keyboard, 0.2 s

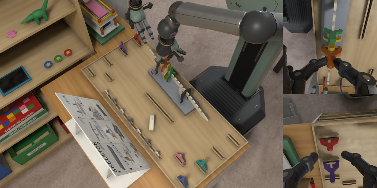R -85 1145 982, -5 99 -9, 61 -4 -79, 43, tips 0 -31 145, 23 102 129, 0 30 146, -23 103 129. L 55 1069 741, 0 100 10, -82 6 -57, 8, tips 0 15 144, 23 -86 142, 0 -11 146, -23 -81 144. Base. Camera 1258, -5 88 47, 100 5 0

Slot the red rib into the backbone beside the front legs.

R> f3 w1 L> f5 x8
